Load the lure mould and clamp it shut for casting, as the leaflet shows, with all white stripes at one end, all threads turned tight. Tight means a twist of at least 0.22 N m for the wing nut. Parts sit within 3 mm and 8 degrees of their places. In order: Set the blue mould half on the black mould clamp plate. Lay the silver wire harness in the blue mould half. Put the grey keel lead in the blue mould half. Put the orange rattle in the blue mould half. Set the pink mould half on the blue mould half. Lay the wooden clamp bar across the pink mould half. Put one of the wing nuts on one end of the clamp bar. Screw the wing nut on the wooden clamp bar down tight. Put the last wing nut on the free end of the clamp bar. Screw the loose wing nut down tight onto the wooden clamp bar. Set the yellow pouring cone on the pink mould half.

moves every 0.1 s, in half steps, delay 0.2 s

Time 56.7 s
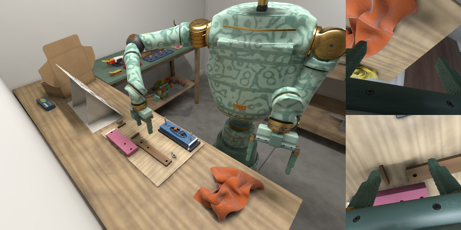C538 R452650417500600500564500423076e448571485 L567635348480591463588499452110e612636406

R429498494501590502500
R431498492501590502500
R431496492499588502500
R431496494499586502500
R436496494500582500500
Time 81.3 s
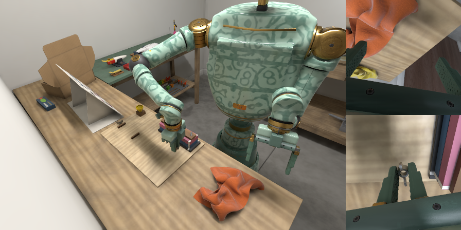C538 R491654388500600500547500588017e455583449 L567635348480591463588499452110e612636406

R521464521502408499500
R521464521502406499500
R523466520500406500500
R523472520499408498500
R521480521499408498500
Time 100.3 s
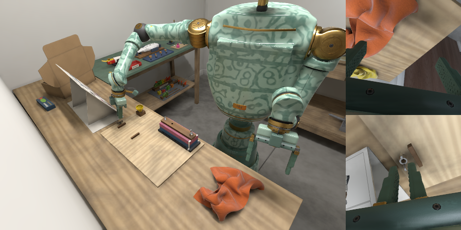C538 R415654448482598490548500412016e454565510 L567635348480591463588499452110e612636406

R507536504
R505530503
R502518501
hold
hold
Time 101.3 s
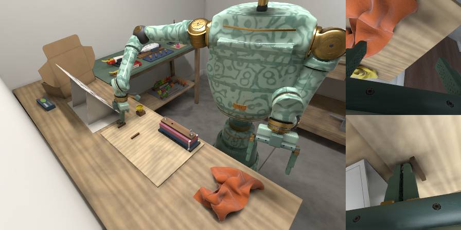C538 R416662449482598490549500413002e453567507 L567635348480591463588499452110e612636406

hold
R505494503
R511488507
R525488515
R540494523
R545498526
R540500521
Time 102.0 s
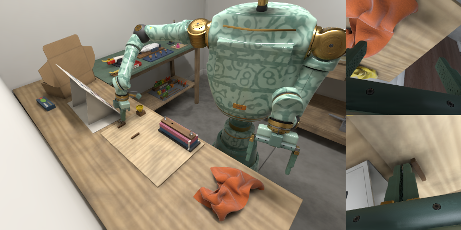C538 R419660450482598490549500413002e454565510 L567635348481591463588499452110e612636406

R525506513
R510512505
hold
R500502500500500500530
hold
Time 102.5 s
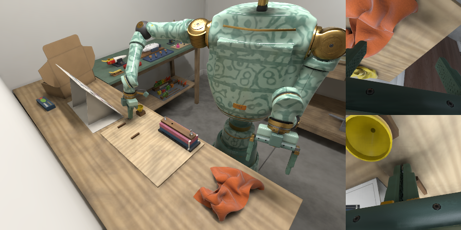C538 R427661455482598490549500413002e456563514 L567635348480591463588499452110e612636406

hold
hold
R500500500
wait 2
R496500499505500494500
R493502496509500487500
R488506493511502480500
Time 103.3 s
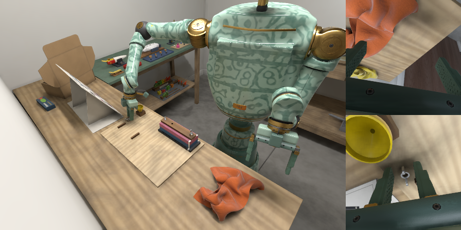C538 R426662455482598490549500413032e456563514 L567635348480591463588499452110e612636406

R487508491512502478500
R489508493509502483500
R494508495507502488500
R498508499
R498504501501500498500
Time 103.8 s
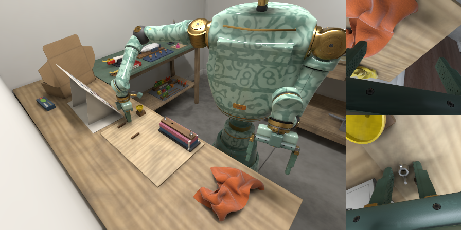C538 R424663453497600498548500412032e453567507 L567635348481591463588499452110e612636406

hold
hold
R502500499
R502500499500500500468
hold
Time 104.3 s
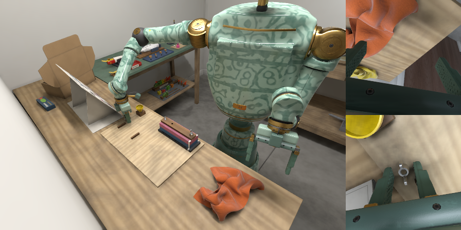C538 R423665453500600500547500412032e452569505 L567635348480591463588499452110e612636406

hold
hold
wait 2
R501484502500498500500
R502470499500494500500
R510464497500478500500
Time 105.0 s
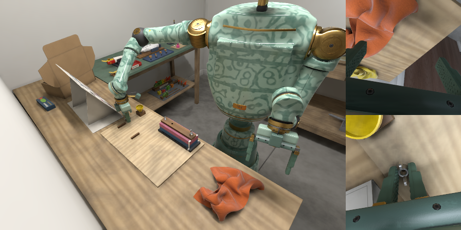C538 R423664453500600500547500412017e452569505 L567635348480591463588499452110e612636406

R519466494500460500500
R531472491500438500500
R538480487500422500500
R540484486500412500500
R542484487500410500500
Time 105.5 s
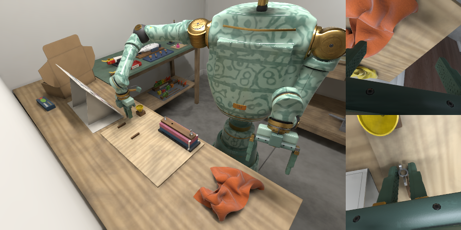C538 R428656451500600500575500434017e453566508 L567635348480591463588499452110e612636406

R544484487499408498500
R544482487499408498500
R542482487500408500500
R542484485500410500500
R542484485499408498500
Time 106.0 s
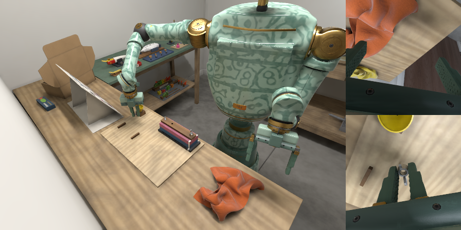C538 R439652448500600500600500510017e454565510 L567635348481591463588499452110e612636406

R544484487499408498500
R542482487500410500500
R542482487500410500500
R542484485499408498500
R543484485499408498500
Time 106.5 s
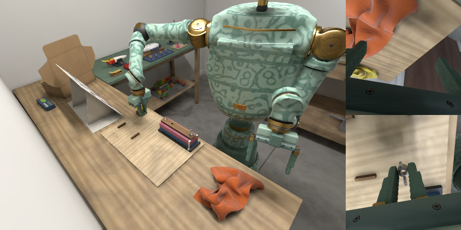C538 R450648444499600500560500580017e454564510 L567635348481591463588499452110e612636406

R543484485499408498500
R542484487500408500500
R542484487500410500500
R542482487499410498500
R543482485499408498500
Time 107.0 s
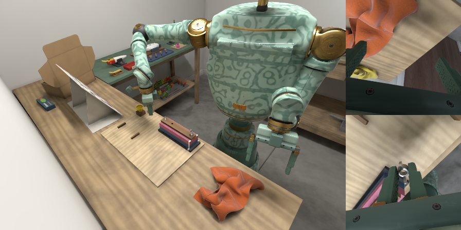C538 R461644440500600500481500598017e453565508 L567635348480591463588499452110e612636406

R543484485498408499500
R542486487499408498500e490502482
R542486487500410500500
R538488487500416500500
R534492490499428498500
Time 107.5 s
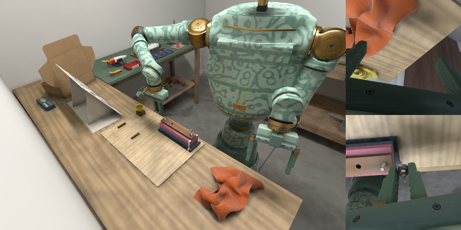C538 R472640436500600500415500552017e452567504 L567635348480591463588499452110e612636406

R525494493499448498500
R515496495500468500500
R508498498500486500500
hold
hold
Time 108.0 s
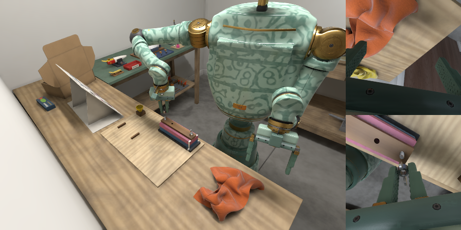C538 R478639434500600500400500505017e450568498 L567635348480591463588499452110e612636406

hold
R499506496
R497512490
R496518487
R498522488
R500518494
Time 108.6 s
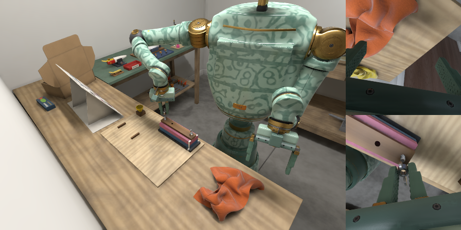C538 R478640433500600500400500505017e450569497 L567635348480591463588499452110e612636406

R501512498
hold
R500502500
hold
hold
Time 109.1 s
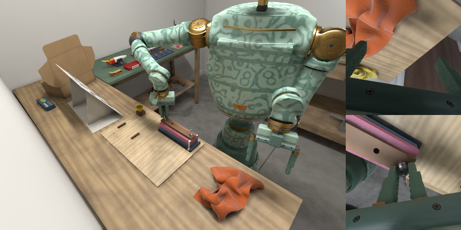C538 R478644431500600500400500505017e449571495 L567635348480591463588499452110e612636406

R501504502
R501508502
R500512500
R500512500500506500500
R500510500500538500500
R500504500501574502500
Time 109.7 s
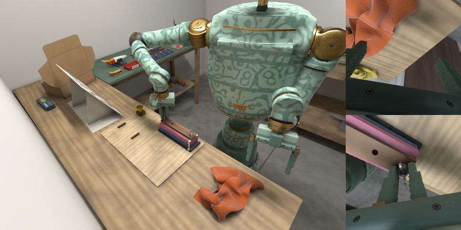C538 R478646431500600500400500505017e449572495 L567635348480591463588499452110e612636406

R500502500501592502500
R500502500501596502500
R500502500501598502500
R500502500501592502500
R499502502500558500500
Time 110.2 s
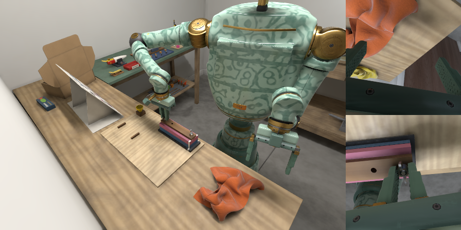C538 R478647431500600500426500568017e450572494 L567635348480591463588499452110e612636406

R499502502500522500500
hold
hold
R500500500500500500500
hold
hold
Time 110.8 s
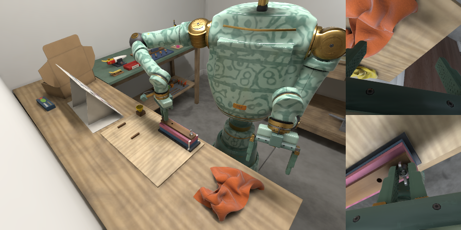C538 R478647431500600500454500589017e450572495 L567635348480591463588499452110e612636406

hold
R501500502500500500527
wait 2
R500498500
hold
R502490493
R508480485
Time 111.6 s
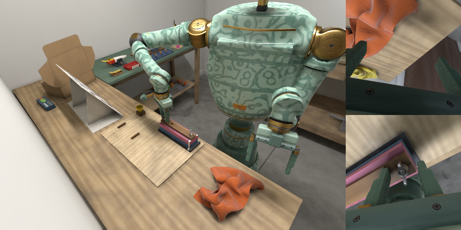C538 R478647431500600500455500589044e450572495 L567635348480591463588499452110e612636406

R526482490
R544492501
R546498494
R534500473
R506500457
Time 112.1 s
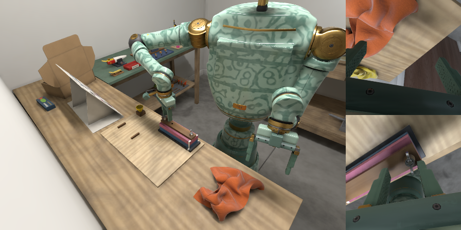C538 R483644430500600499455500589044e449573492 L567635348480591463588499452110e612636406

R481500449
R457500463500500500500
R445500483
R448500509
R464500534
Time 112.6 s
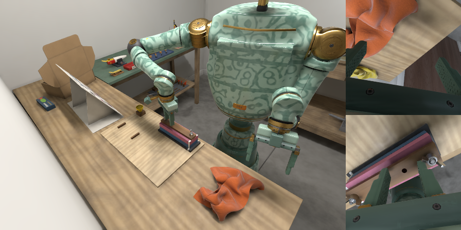C538 R483644421500600500455500589044e448576483 L568635348480591463588499452110e612636406

R494500548
R521500550
R544500537
R558500518
R552500493
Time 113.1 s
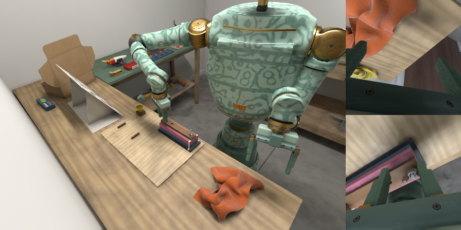C538 R477644428500600499454500589043e449573492 L567635348480591463588499452110e612636406

R534500469
R507500454
R481500451
R457500463
R443498484
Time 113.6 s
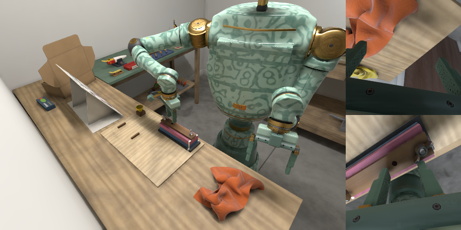C538 R486645425500600500455500589044e449576485 L567635348481591463588499452110e612636406

R448498509
R466500533
R495500545
R521500550
R543500537
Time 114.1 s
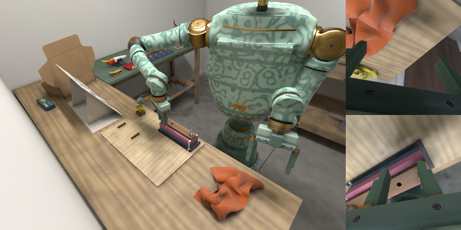C538 R476644423500600500455500589043e449574488 L567635348480591463588499452110e612636406

R558500518
R554500492
R534500469
R505500455
R479500452
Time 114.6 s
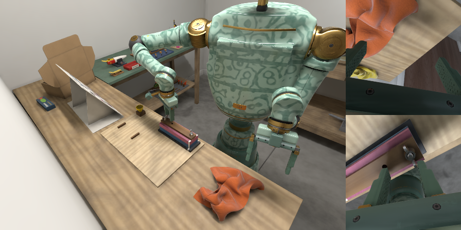C538 R485645429500600500454500589044e449575490 L567635348480591463588499452110e612636406

R457500463
R445500483
R448500509
R467500535
R495498547
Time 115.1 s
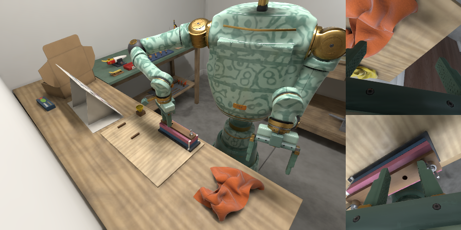C538 R479645420500600500455500589043e449577484 L568635348480591463588499452110e612636406

R521498550
R544500535
R557500516
R552500491e496512459
R534500469
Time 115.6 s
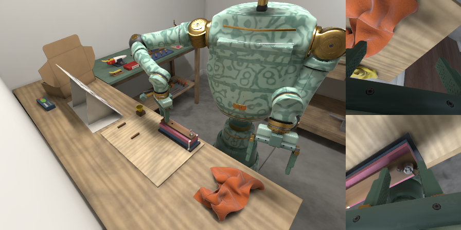C538 R479645429500600499454500589044e449574493 L567635348481591463588499452110e612636406

R505500455
R479500452
R459500467
R451500490
R461500501
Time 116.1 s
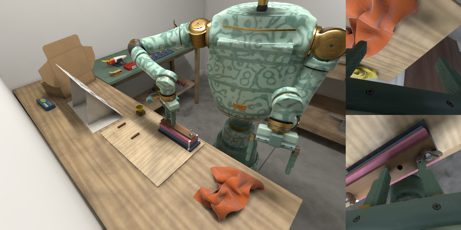C538 R485645422500600500455500589044e449577483 L567635348480591463588499452110e612636406

hold
hold
hold
hold
R501486502
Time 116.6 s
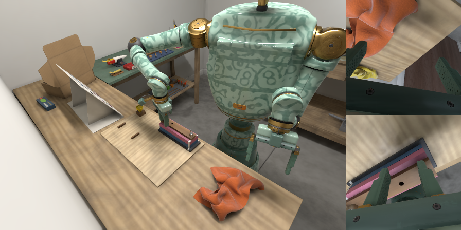C538 R478645421500600500455500589044e449575485 L567635348480591463588499452110e612636406

R500474506
R501480539
R502496568
R503516558
R503530524
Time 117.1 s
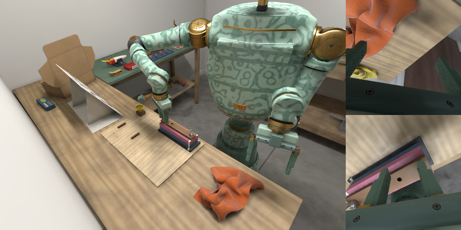C538 R478642424500600500454500589044e449573489 L567635348480591463588499452110e612636406

R501530502
R499520498
R500508500
hold
hold
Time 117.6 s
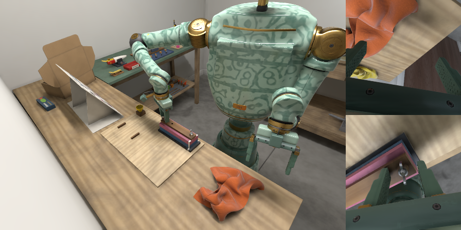C538 R478648431500600500455500589044e450573495 L567635348481591463588499452110e612636406

R502498499500498500460
R502500499500498500460
R500500500500500500467
hold
hold
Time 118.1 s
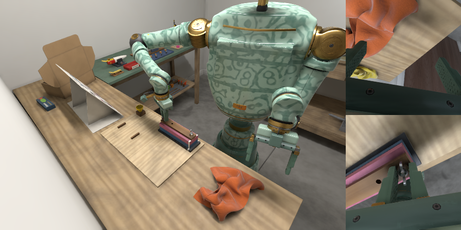C538 R478648431500600500454500589017e450573495 L567635348480591463588499452110e612636406

hold
R500500500500538500500
R500500500500578500500
R500500500501596502500
R498500501502596501500
R499500502502596499500
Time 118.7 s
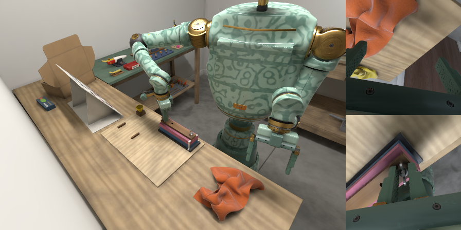C538 R478648431500600500479500598016e450573495 L567635348480591463588499452110e612636406

R499500502500598500500
R499500502501598502500
R499500502502596501500
R501500502502596501500
R501500502500594500500
